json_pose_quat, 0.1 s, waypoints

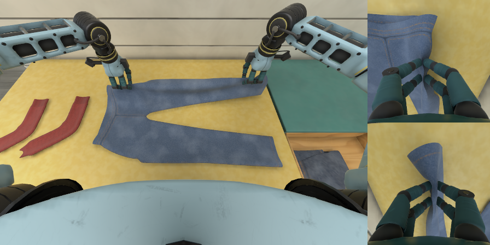R 544 -273 901, 11 0 -99, -99 0 -11, 0, tips 18 1 129, 19 17 129, -19 19 130, -19 2 129. L 528 246 888, 10 0 -99, 99 0 10, 0, tips 19 -3 129, 19 -19 129, -19 -19 130, -19 -3 128. Base. Head 0 62. Camera 118 0 1307, 47 0 -88, 0 -100 0
{"right": {"position": [0.544, -0.273, 0.901], "rotation": [0.039, -0.706, 0.706, -0.038], "gripper": 0.000, "thumb": [0.018, 0.001, 0.129], "index": [0.019, 0.017, 0.129], "middle": [-0.019, 0.019, 0.130], "ring": [-0.019, 0.002, 0.129]}, "left": {"position": [0.528, 0.246, 0.888], "rotation": [0.036, 0.706, 0.707, 0.037], "gripper": 0.000, "thumb": [0.019, -0.003, 0.129], "index": [0.019, -0.019, 0.129], "middle": [-0.019, -0.019, 0.130], "ring": [-0.019, -0.003, 0.128]}, "base": [0.000, 0.000, 0.000], "head": [-0.001, 1.082]}

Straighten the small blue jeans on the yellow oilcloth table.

{"right": {"position": [0.531, -0.273, 0.912], "rotation": [0.037, -0.706, 0.706, -0.036], "thumb": [0.019, 0.024, 0.112], "index": [0.019, -0.020, 0.105], "middle": [-0.019, -0.020, 0.105], "ring": [-0.019, 0.036, 0.098]}, "left": {"position": [0.520, 0.246, 0.897], "rotation": [0.048, 0.705, 0.706, 0.048], "thumb": [0.019, -0.026, 0.112], "index": [0.019, 0.020, 0.106], "middle": [-0.019, 0.020, 0.106], "ring": [-0.019, -0.036, 0.099]}, "head": [-0.013, 1.077]}
